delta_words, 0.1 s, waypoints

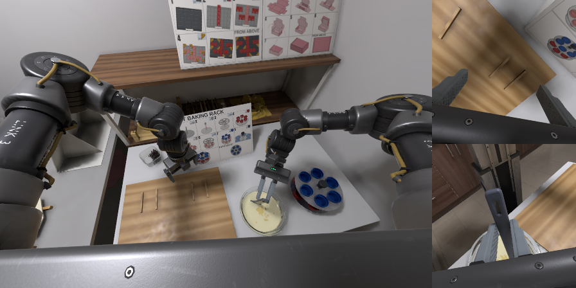R 165 524 159, -32 52 -79, -92 1 38, 20. L -136 578 290, 0 100 0, 73 0 68, 110. Base. Head -3 53. Camera 1510, 0 80 60, 100 0 0

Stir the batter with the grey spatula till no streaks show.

R left 1 near 1 tipaway 0 close 20 L right 1 tipaway 0 B500500500 E502498
